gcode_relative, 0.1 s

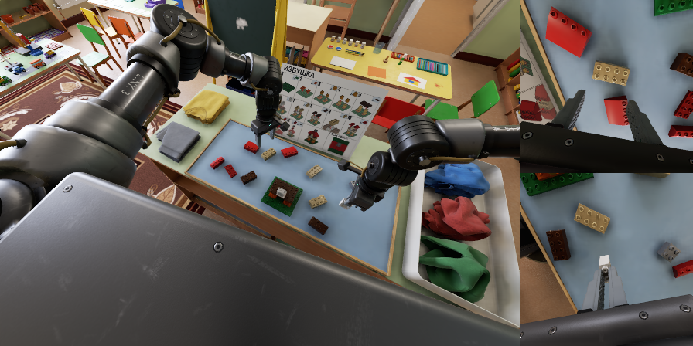R 416 -193 121, 0 -1 -100, 98 -21 0, 9. L 600 161 89, -1 0 -100, -83 56 1, 63. Base. Camera 129 22 667, 47 16 -87, 33 -95 0

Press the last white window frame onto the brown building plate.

T1 G91 G1 X2.9 Y24.4 Z3.9 A0.0 B0.0 C0.0 S0.1
